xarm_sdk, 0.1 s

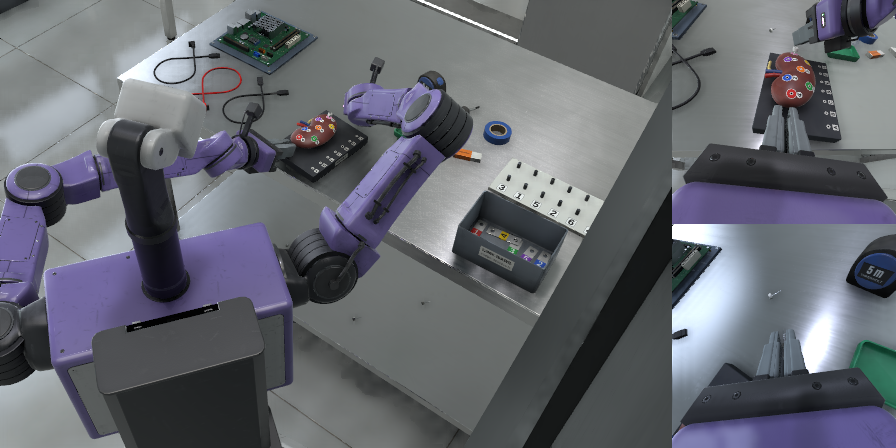R 590 -522 835, 71 -29 -65, -39 -92 -1, 9. L 499 -306 840, 41 -77 -49, -88 -47 0, 8. Camera -596 -8 1913, 61 -24 -76, -32 -95 4
right.set_servo_cartesian([589.9, -522.3, 835.3, -179.4, -49.8, -23.2])
right.set_gripper_position(78)
left.set_servo_cartesian([498.6, -306.5, 840.1, -179.8, -60.3, -62.3])
left.set_gripper_position(77)

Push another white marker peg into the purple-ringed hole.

right.set_servo_cartesian([587.6, -514.0, 857.1, -172.2, -46.5, -35.2])
right.set_gripper_position(0)
left.set_servo_cartesian([498.8, -306.1, 836.9, -180.0, -59.9, -62.1])
left.set_gripper_position(84)
